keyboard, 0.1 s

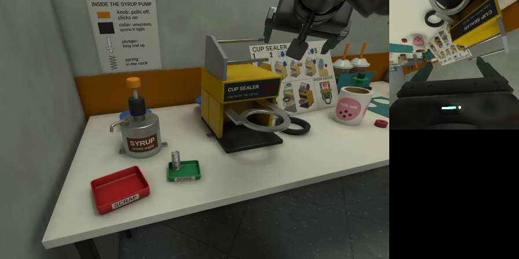R 219 52 486, 22 53 82, -92 -17 35, 110. Camera 372, -1 48 88, 100 2 0

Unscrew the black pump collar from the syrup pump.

> a15 r1 s5 k2 j3
